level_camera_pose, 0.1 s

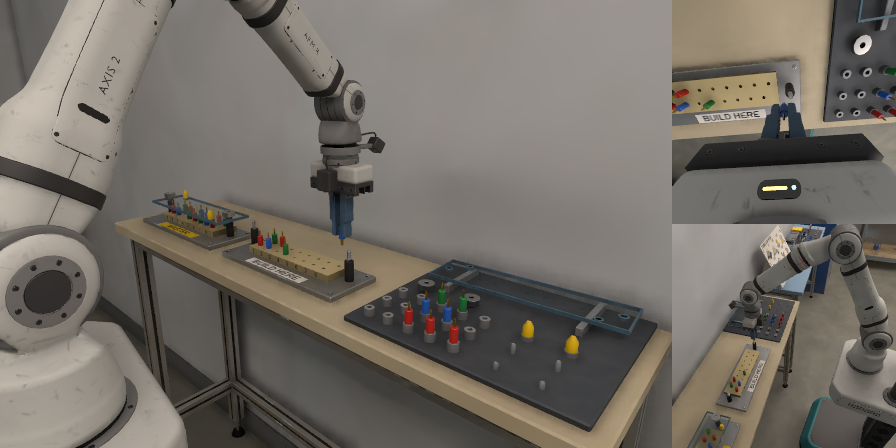R 7 262 819, 0 100 -1, 71 -1 -70, 11. Base. Camera 373, 0 29 96, 100 1 0
R502565455500600499571499430011 B500500500

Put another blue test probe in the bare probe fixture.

R494565466500600500571500430000
